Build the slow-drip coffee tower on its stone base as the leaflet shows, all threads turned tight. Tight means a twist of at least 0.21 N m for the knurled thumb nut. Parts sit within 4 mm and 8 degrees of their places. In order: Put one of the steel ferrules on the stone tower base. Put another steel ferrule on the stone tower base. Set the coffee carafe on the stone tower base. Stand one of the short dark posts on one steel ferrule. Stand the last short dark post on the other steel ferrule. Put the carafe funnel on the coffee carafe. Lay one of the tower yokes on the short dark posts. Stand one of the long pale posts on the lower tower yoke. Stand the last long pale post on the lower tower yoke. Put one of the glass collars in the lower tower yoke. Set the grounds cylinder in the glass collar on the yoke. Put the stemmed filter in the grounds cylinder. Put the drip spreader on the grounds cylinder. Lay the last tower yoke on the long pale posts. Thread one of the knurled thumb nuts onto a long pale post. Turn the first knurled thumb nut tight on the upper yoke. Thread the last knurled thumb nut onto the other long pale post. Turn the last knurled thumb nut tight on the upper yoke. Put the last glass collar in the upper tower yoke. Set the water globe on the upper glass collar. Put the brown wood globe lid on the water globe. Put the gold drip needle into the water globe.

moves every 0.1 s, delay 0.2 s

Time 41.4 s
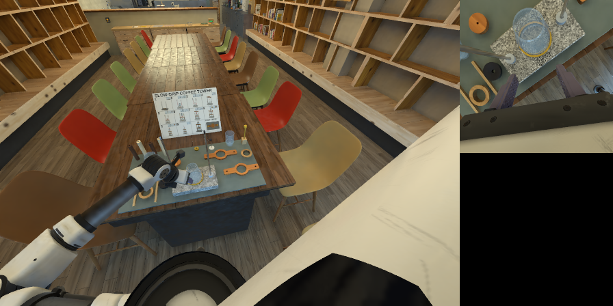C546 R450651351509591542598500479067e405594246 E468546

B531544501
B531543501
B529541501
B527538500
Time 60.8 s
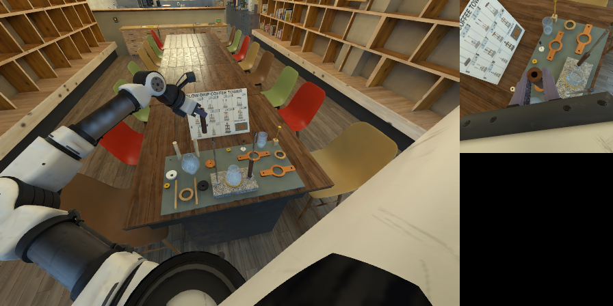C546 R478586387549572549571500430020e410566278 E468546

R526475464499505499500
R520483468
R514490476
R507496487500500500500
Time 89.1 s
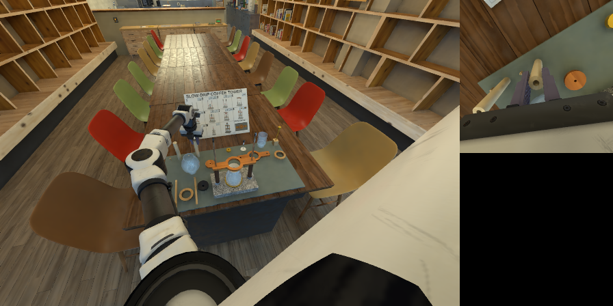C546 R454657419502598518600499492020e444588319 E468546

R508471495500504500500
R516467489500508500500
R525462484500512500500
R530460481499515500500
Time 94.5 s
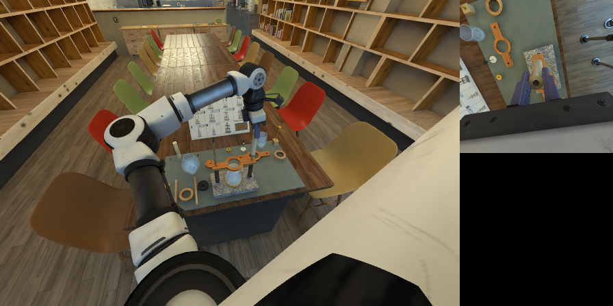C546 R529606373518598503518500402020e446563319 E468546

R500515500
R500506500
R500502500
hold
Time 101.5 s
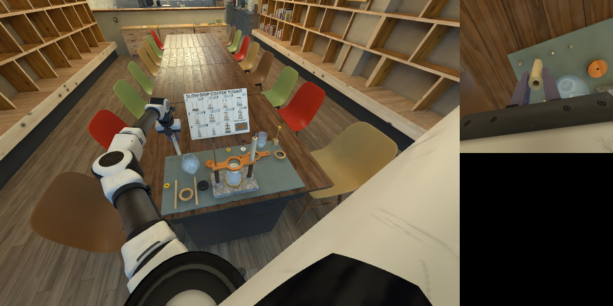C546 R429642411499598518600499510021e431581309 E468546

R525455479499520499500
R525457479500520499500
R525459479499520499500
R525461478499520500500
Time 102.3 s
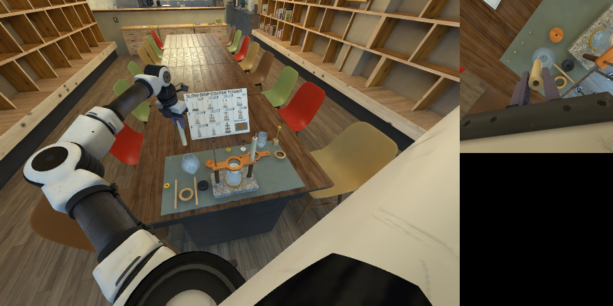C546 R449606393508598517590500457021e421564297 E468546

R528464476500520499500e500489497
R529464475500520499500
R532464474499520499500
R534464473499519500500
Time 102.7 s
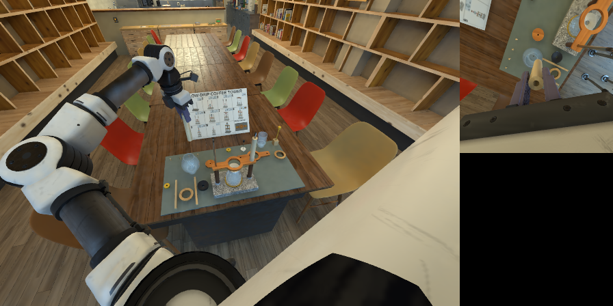C546 R460591384512598514575500434021e421558294 E468546

R537465473500518500500
R537469473500517500500
R532476477499513500500
R524484483499509500500
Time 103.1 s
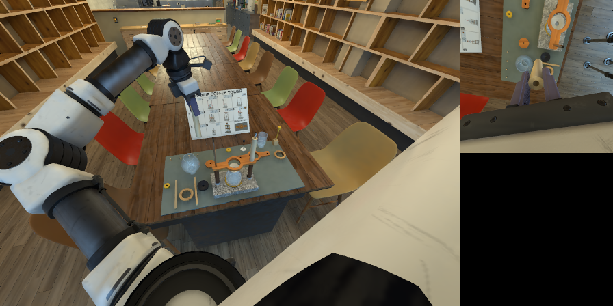C546 R474577373515598510554500416021e422552293 E468546

R513492491
R504497497
hold
hold
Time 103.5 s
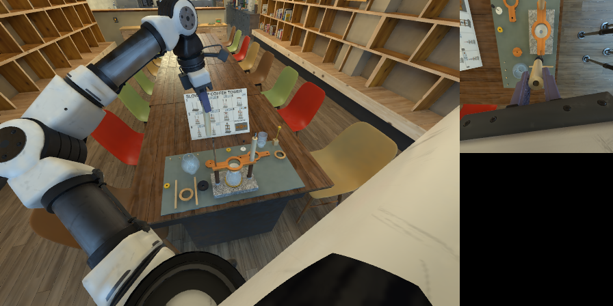C546 R484570365516598508542500409021e424548294 E468546

R504502499
R508504498
R509506497
R507507498
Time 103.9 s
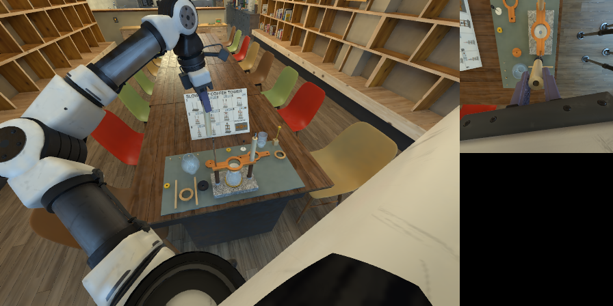C546 R485570365516598507542500409021e424548294 E468546

R504507499500500499500
R501506500
R500505500
R500505500
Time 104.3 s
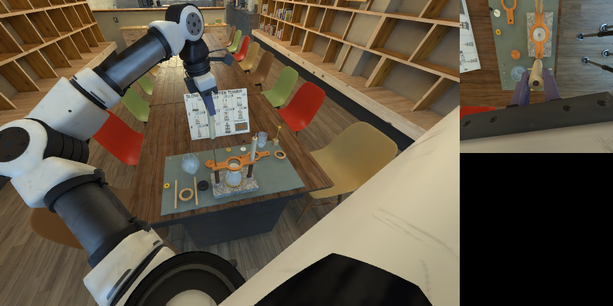C546 R488572364517598507542500409021e424549295 E468546

R500506500
R500506500
hold
R500501500
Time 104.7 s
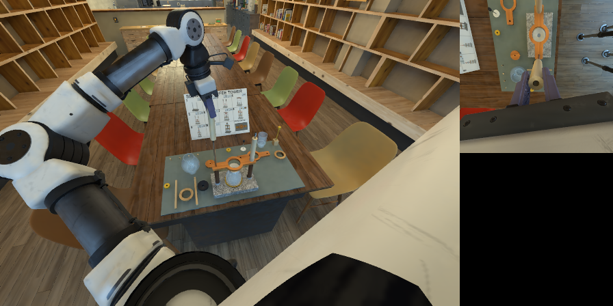C546 R488574364517598507542500409021e424550294 E468546

hold
hold
R500513500
R500526500
R499536500
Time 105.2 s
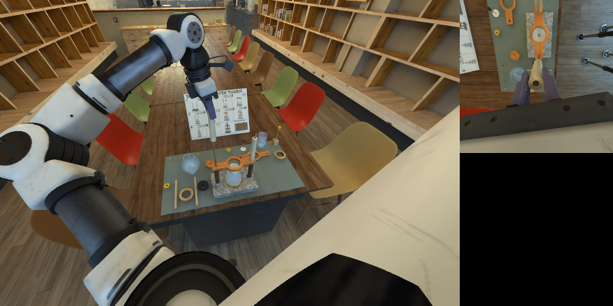C546 R488575364517598507542500409021e424551294 E468546

R500537500
R500538500
R500539500
R500539500
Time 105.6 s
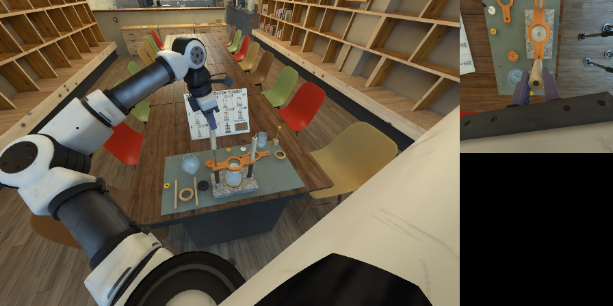C546 R487588364517598507542500409021e421557294 E468546

R500538500
R500536500
R500534500
R500525500
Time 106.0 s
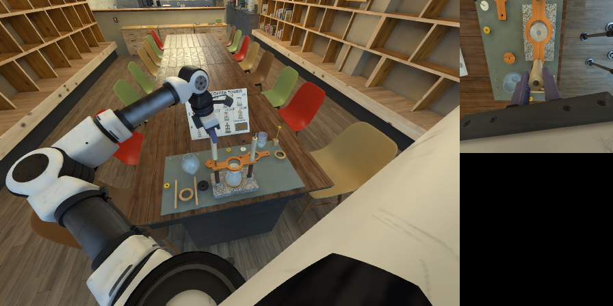C546 R487604364517598507542500409021e419565293 E468546

R500515500
R500507500
hold
hold
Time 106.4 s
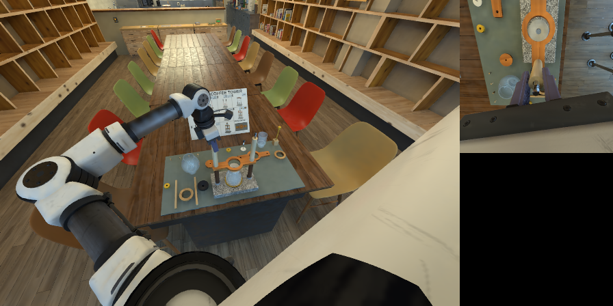C546 R487615364517598507542500409021e418570293 E468546

R500501500500500500512
hold
hold
hold
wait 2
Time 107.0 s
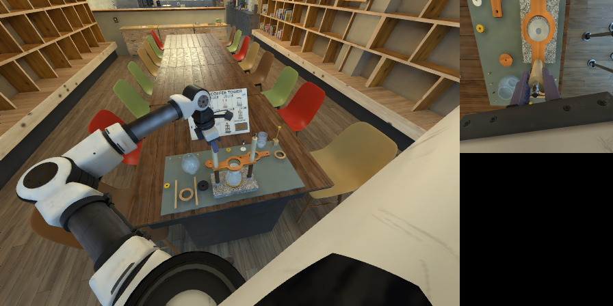C546 R487615364517598508542500409021e417570293 E468546

R499494499
R497484499
R495479498
R495481497
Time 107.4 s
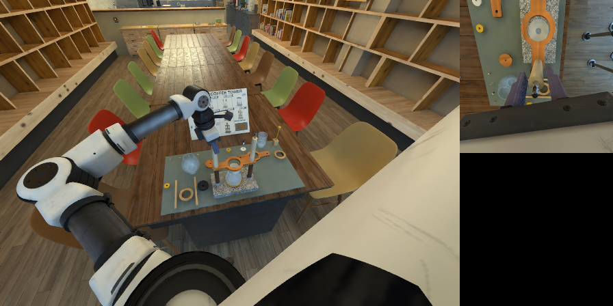C546 R487615364517598507542500409033e417570293 E468546

R492493494500500500540e497500495
R489509491500500500540
R485527487500502501540
R482539484499504501540
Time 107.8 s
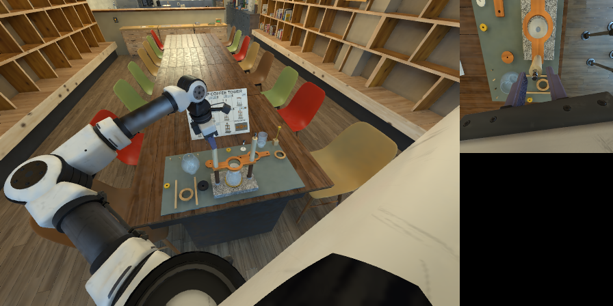C546 R485608363517598508542500409033e416567291 E468546

R481544482499507502535
R480546481499511503500
R480547482499514504500
R479547484499516504500
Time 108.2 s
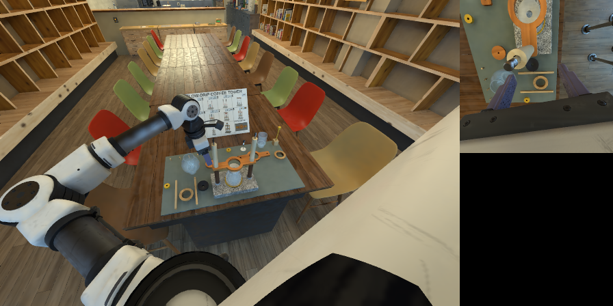C546 R478622357515599506538500407073e412575283 E468546

R477547486499517504500
R475546489499518505500
R473546493499518505500
R471545498500517505500e498516491
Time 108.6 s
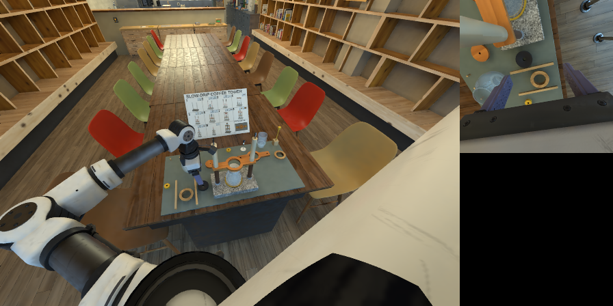C546 R469641350511599502517500401088e408583276 E468546

R470544501500516505500e499517493
R469542502500515505500
R472537503501512504500
R478528503501508502500
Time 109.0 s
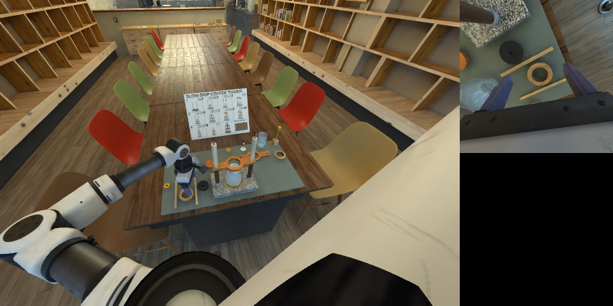C546 R457660349504600500492500400088e408589273 E468546

R486517502500505501500
R494508501
hold
hold
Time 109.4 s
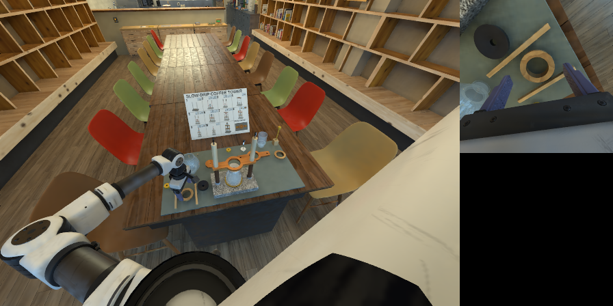C546 R448672350500600500479500402088e408593271 E468546

R500499500
hold
R500501500
R500510500
R500519500
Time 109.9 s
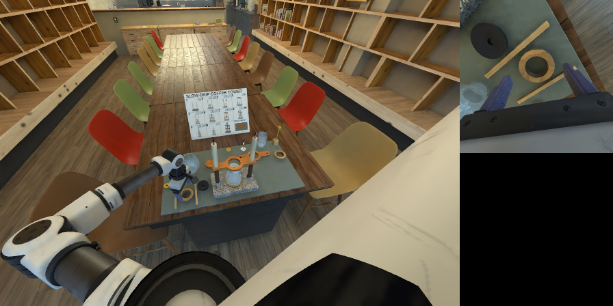C546 R448672350500600500479500402088e408593271 E468546

R499521500
R500518499
R500510500
R500504500
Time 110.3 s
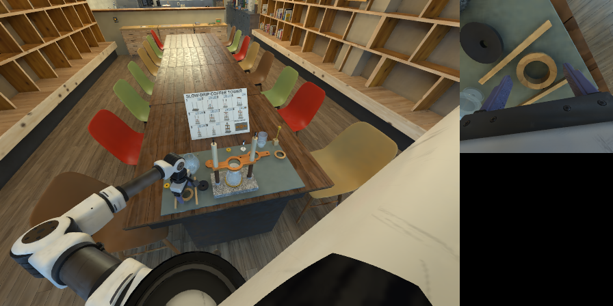C546 R448679350500600500479500402088e408596272 E468546

hold
R500500499501500500460
R500500500501500500460
R500500500500500500460
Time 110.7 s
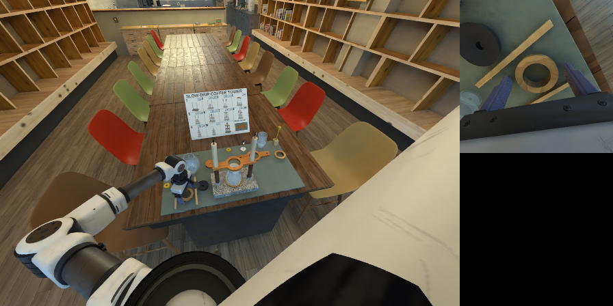C546 R448681350500600500479500402088e409597272 E468546

hold
R500500500500500500460
R500500500500500500490
R500498500500500500490
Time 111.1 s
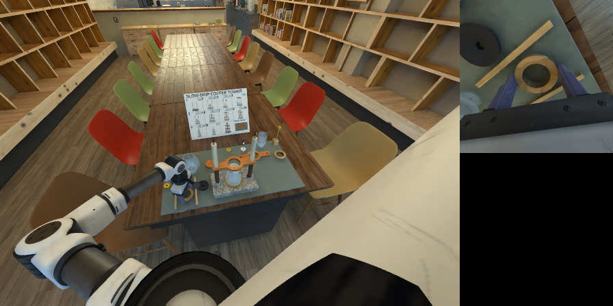C546 R448681350500600500479500402069e409597272 E468546

R501490499500500500490
R504480498
R513472495e498490499
R523467491
R531465487
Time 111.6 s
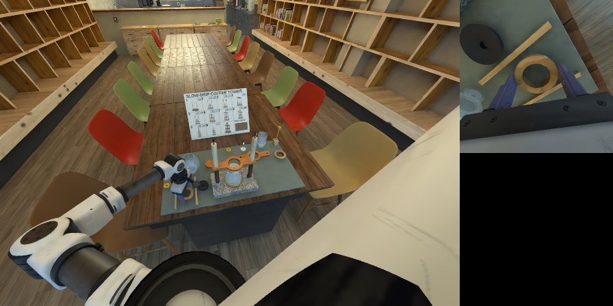C546 R448677350500600501479501402069e408595271 E468546

R535464486
R538464486
R538465486
R539465487
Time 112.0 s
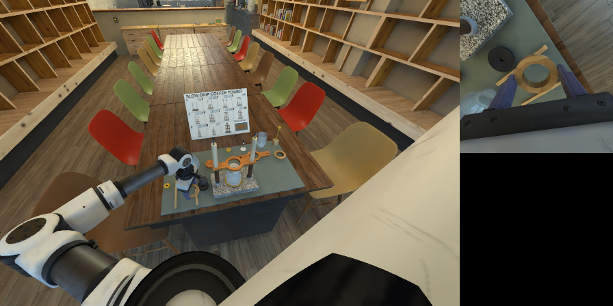C546 R460663345500600501479501402069e407590272 E468546

R540466490
R541467494
R543469499
R544471507e521490539
